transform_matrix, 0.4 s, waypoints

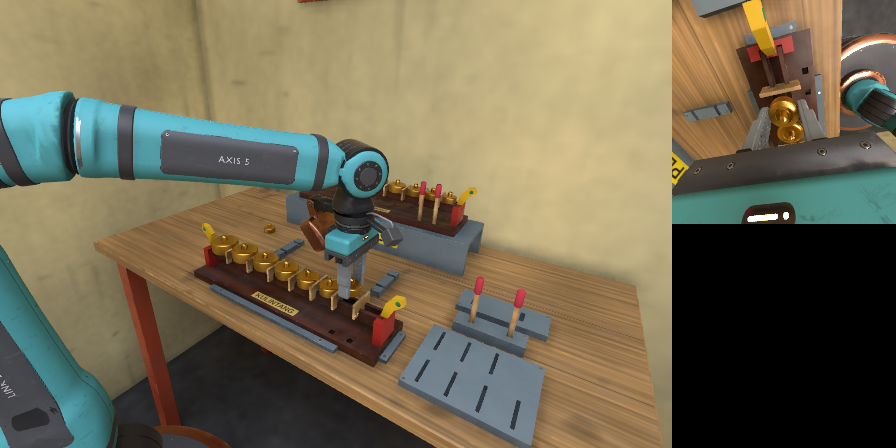R 501 -74 104, 0 0 -100, -91 -41 0, 38. Base. Camera 180 -533 479, 48 78 -41, 85 -52 1
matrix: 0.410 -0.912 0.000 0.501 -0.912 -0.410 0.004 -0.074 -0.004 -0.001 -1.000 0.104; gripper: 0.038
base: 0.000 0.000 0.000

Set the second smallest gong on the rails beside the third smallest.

matrix: 0.410 -0.912 -0.001 0.501 -0.912 -0.410 0.003 -0.074 -0.003 -0.001 -1.000 0.089; gripper: 0.028
